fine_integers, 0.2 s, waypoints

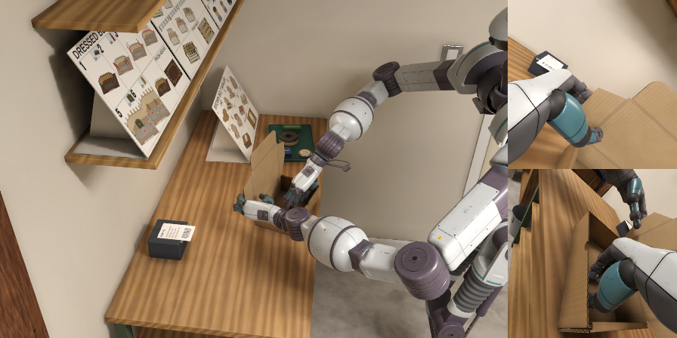R 629 -149 865, 22 -13 -97, 68 74 6, 30, tips 21 33 153, 29 83 154, 6 84 155. L 790 -14 981, 19 -93 -31, -98 -20 0, 44, tips 21 -26 153, 30 -90 154, 6 -90 154. Base. Camera 699 1495 2149, 5 -82 -57, -100 -5 0
62865,-14944,86536,10575,26857,-532,3046,2114,3252,15304,2943,8293,15422,568,8383,15482,78996,-1389,98140,16059,-13165,11647,4443,2147,-2561,15287,3016,-9045,15441,564,-9044,15439,0,0,0

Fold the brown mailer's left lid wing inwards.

62895,-15018,85468,10601,26841,-332,3161,2658,3170,15381,2945,8285,15424,570,8386,15478,78912,-1575,98040,16564,-12753,12013,4441,2151,-2538,15291,3015,-9047,15438,537,-9004,15440,-9,-5,-3
